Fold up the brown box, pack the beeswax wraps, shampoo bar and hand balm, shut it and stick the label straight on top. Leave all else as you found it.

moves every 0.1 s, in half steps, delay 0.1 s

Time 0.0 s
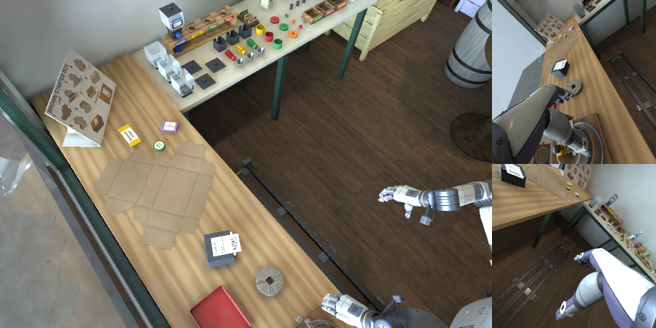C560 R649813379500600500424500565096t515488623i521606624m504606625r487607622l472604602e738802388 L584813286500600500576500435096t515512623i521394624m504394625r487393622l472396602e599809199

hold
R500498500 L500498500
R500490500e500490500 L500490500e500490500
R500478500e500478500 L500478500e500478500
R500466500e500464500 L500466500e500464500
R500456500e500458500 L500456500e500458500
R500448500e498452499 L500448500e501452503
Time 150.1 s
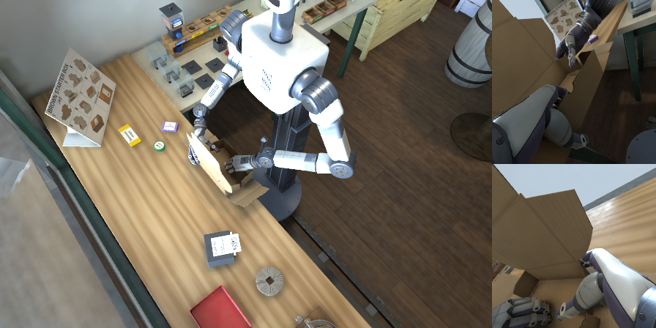C560 R456852462555540427418511444096t515488623i522594627m504606625r487607622l472604602e496796567 L495865454484598513598517491076t515496624i521405626m505405623r488412621l472410608e599795418

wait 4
Ri499498501
hold
Ri499497501
Ri499496501 L507522497
Ri500495501 L508494495506498487500t500502500i500499500m499502502r499498501l500498500
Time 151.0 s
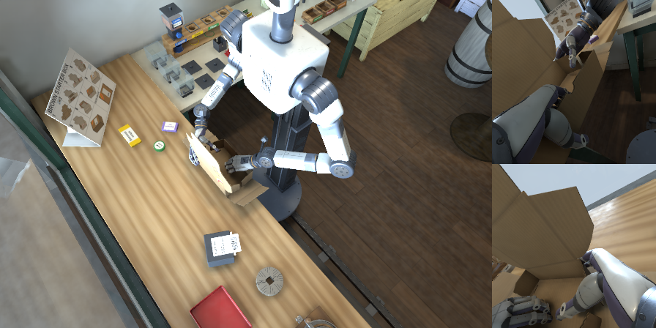C560 R457852462555540427418510443096t515488623i520598626m504606625r487607622l472604602e497796567 L495865454484598513598517491076t515496624i521405626m505405624r488412621l472410608e599795418

L508458491510496488500t500507500i500497500m499498502r499493501l501496499
L499422494514496490500t500509500i500496500m499496501r500490500l501493498
Ri500501500 L490406505513496494500t500509500i500496500r500490500l500492496
R500500500 L474436531509496496500
Ri500502499 L461480551
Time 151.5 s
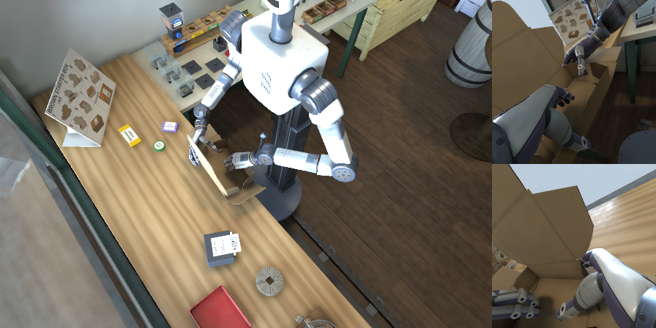C560 R457852462556540427418511443096t515488623i520594627m504606625r487607622l472604602e497796567 L495852453489597519599513495089t515505624i521400626m504401625r488402622l473404606e600793413

Ri500502499 L462520549t500499500l500500501
L475540532
Ri500500501 L484548521l500501500
Ri501504500 L484546521l500499500
Ri501504499 L484542521t499499500
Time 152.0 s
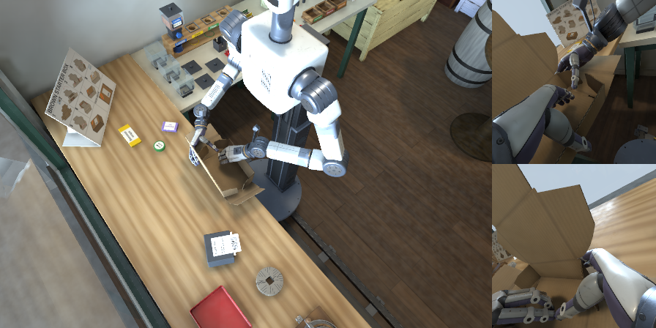C560 R457852462556540427418511443096t515488623i520598626m504606625r487607622l472604602e497796567 L488856463489597521599512496092t516507624i521400626m504400625r488399622l472403606e593799422

Ri501506498 L486540519
Ri500505498 L491540511t499497501
Ri500507497 L493538503
Ri500506498 L497532498t500495502
hold
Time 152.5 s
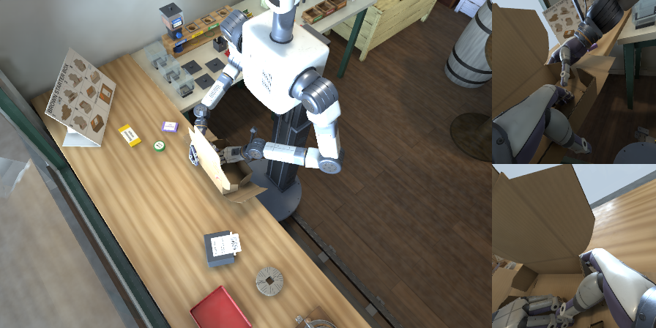C560 R457852462555541427418510443096t515488623i521603625m504606625r487607622l472605602e497796567 L485863466488597521599514496094t515509624i521400626m504400625r488400621l472400605e590801427

Ri500504498 L498528499t500494501
Lt500496501r499503500
Rl499499501 Lt500493501i500502500m500502500r499506500l500504502
Lt499494502i500503501m500502501
Ri501503499 L498524499
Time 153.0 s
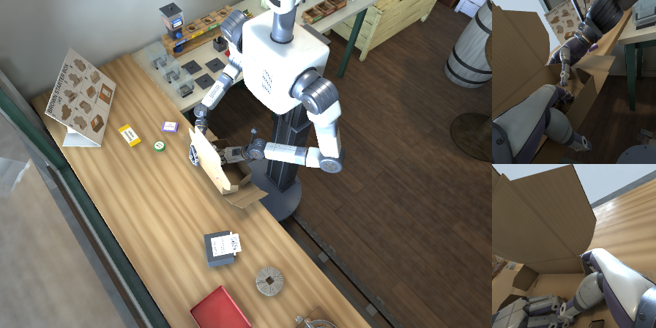C560 R457852462556541427418510443096t515488623i521605624m504606625r487607622l472605602e497796567 L485863466486597521599515496091t516506624i521400626m504400625r488400621l472401605e591801428

hold
Ri501504499 Lt500498501
Lt500499500m500501501r500502501
Ri501499500
Ri501498501
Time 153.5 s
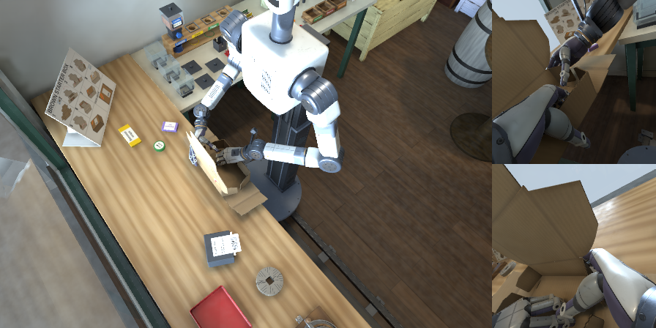C560 R457853462556540427418511443096t515488623i521609623m504606625r487607622l471604602e497796567 L484864466485597521599516497084t515502626i521402627m504402624r488404621l472404607e590801428

Ri501497501 Lt500499500i500501500r500502500
hold
Ri501496501 Lt500501499i500500499l500501500
Ri501497501 Lt500502499
Lr500502501
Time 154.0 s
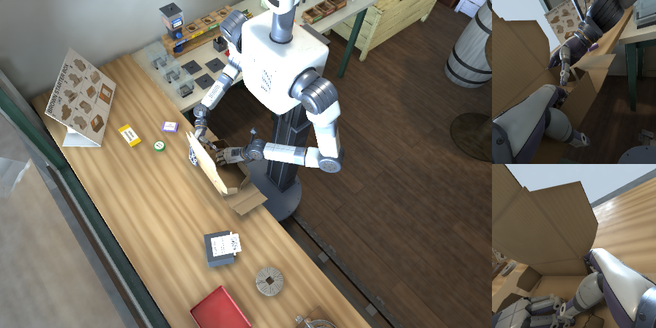C560 R457853462556540427418511443096t515488623i521607623m504606625r487607622l471604602e497796567 L484864466485597520599516497082t515500626i521404627m504402624r488404621l472404607e590801428

Lm500501501r500504501l500501501
Ri500497501
Lt500501500
hold
Ri501497501
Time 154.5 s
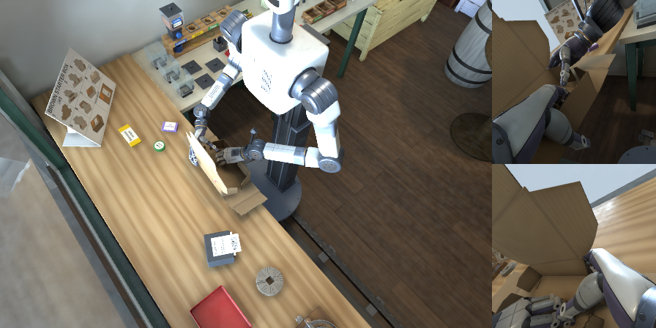C560 R457852462556540427418511443096t515488623i521603624m504606625r487607622l471604602e497796567 L484864466485597520599516497085t515503625i521403626m504403624r488404621l472406608e590801428

Ri501496501 Lt500501500
Ri501494502
hold
Ri500495501
Ri500494501
Ri500494501
Ri500494502
hold
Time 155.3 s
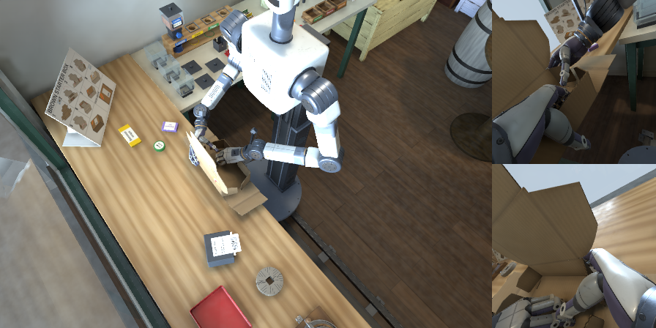C560 R457852462556540427418511443096t515488623i521598626m504606625r487607622l471604602e497796567 L484864466485597520599516497086t515504625i521403626m504403624r488404621l472406608e590801428

Ri501494502
Ri501496501
Ri501498500
Ri500499500
hold
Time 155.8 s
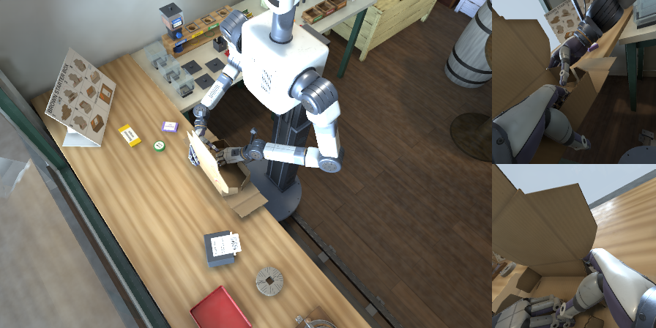C560 R456852462556540427418511443096t515488623i521596627m504606625r487607622l471604602e497796567 L484864466485597520599516497086t515504625i521403626m505403624r488405621l472406608e590801428

Ri500498501
hold
Ri501498500
Ri501499500
hold
Ri500498500
Ri500498500
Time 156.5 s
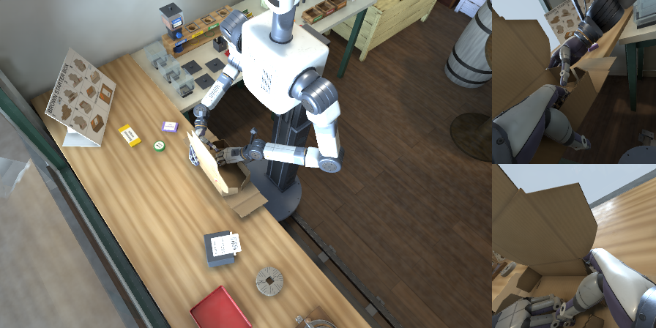C560 R457852462556540427418511443096t515488623i521598626m504606625r487607622l471604602e497796567 L484864466485597520599516496086t515504625i521403626m505403624r488405621l472406608e590801428

Ri500497501
hold
Ri501497501
Ri501498500
hold
hold
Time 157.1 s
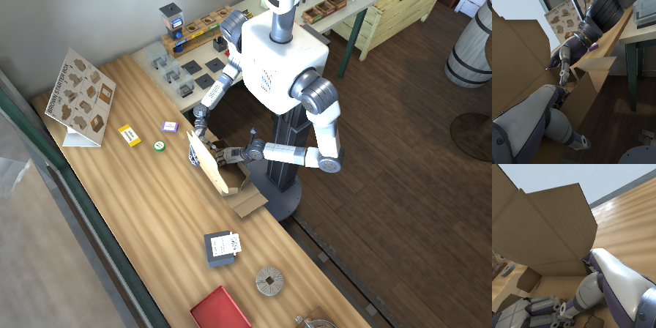C560 R456852462556540427418511443096t515488623i521597626m504606625r487607622l471604602e497796567 L484864466485597520599516496086t515504625i521403626m505403624r488405621l472406608e590801428

hold
hold
hold
Ri500498501
Ri500497501
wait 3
Ri501497501
hold
R498492503502500494500
R494480510505500484500
